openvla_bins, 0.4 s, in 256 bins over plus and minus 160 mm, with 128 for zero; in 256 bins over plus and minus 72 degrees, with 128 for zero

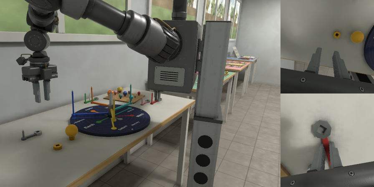R 125 45 1597, -3 97 26, 84 17 -51, 12. L -363 17 802, -3 97 26, 54 -20 82, 26. Base. Camera 469, 3 -96 -26

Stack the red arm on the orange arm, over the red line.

126 119 124 128 126 127 1 128 128 128 128 128 128 61 128 128 128
